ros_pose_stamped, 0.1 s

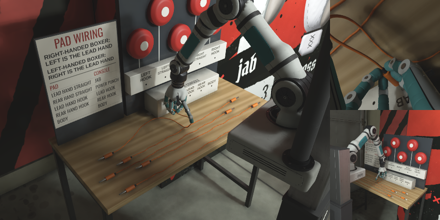R 602 -30 58, 9 -1 -100, 99 -14 9, 86, tips 0 -119 127, 12 -4 147, 13 12 146, -13 12 146, -12 -4 147. Base. Camera -245 955 942, 56 -61 -56, -73 -68 1
pose: {position: {x: 0.6024, y: -0.0303, z: 0.0584}, orientation: {x: 0.755, y: 0.654, z: 0.028, w: 0.034}}
gripper: {position: 0.0864}
thumb: {thumb_x: 0.0000, thumb_y: -0.1186, thumb_z: 0.1270}
index: {index_x: 0.0117, index_y: -0.0042, index_z: 0.1470}
middle: {middle_x: 0.0128, middle_y: 0.0118, middle_z: 0.1461}
ring: {ring_x: -0.0129, ring_y: 0.0119, ring_z: 0.1462}
little: {little_x: -0.0117, little_y: -0.0042, little_z: 0.1470}
base: {forward: 0.0000, left: 0.0000, turn_left: 0.000}

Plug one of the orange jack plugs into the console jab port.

pose: {position: {x: 0.6069, y: -0.0305, z: 0.0574}, orientation: {x: 0.752, y: 0.652, z: 0.063, w: 0.075}}
gripper: {position: 0.0713}
thumb: {thumb_x: 0.0000, thumb_y: -0.1187, thumb_z: 0.1269}
index: {index_x: 0.0124, index_y: -0.0044, index_z: 0.1469}
middle: {middle_x: -0.0019, middle_y: 0.0104, middle_z: 0.1407}
ring: {ring_x: 0.0018, ring_y: 0.0104, ring_z: 0.1407}
little: {little_x: -0.0124, little_y: -0.0044, little_z: 0.1469}
